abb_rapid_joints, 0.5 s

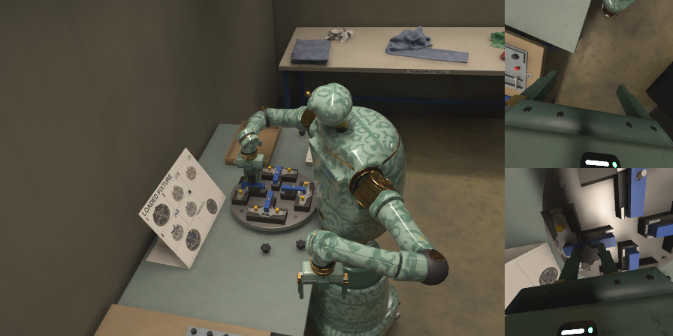R joints 60 61 -51 134 -149 132 137, 362 -261 948, 0 0 -100, -87 49 0, 34. L joints 132 94 -107 121 -133 132 -131, 341 451 1045, 0 0 -100, -94 34 0, 110. Torso joints 303. Base. Camera 656 1179 2126, -16 -78 -61, -96 27 -9
T_ROB_R: MoveAbsJ [59.8,61.0,-51.4,133.7,-148.8,132.0,136.5], vmax, fine, tool0;
T_ROB_R: g_MoveTo 34.5;
T_ROB_L: MoveAbsJ [132.2,94.5,-107.5,121.2,-132.5,132.5,-130.8], vmax, fine, tool0;
T_ROB_L: g_MoveTo 110.0;
Set_torso [302.6];
Set_base [0.0,0.0,0.0];

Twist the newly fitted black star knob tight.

T_ROB_R: MoveAbsJ [60.3,61.1,-51.6,133.8,-148.4,132.0,135.3], vmax, fine, tool0;
T_ROB_R: g_MoveTo 48.5;
